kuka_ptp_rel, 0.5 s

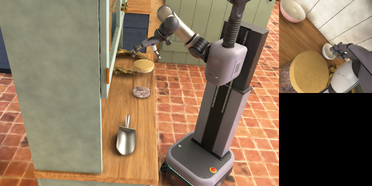R joints 146 43 62 102 -87 -101 95, 477 -191 214, 0 0 -100, 64 -76 0, 81, tips 12 -24 95, 17 102 96, 3 103 97, -10 103 94. Torso joints 673. Camera 1333 594 815, -59 -57 -57, -72 69 7

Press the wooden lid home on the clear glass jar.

PTP_REL {A1 3.12, A2 -3.73, A3 2.81, A4 1.17, A5 5.73, A6 -3.48, A7 4.08}
GRIP(80.5)
